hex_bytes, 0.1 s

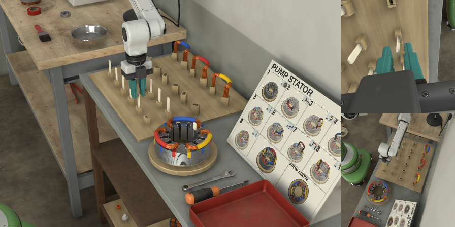R -121 913 1523, 0 100 0, -90 0 -44, 21. Base. Camera 1007, -1 55 84, 100 1 0

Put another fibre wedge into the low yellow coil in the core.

8027FC807800800800FFF800800800
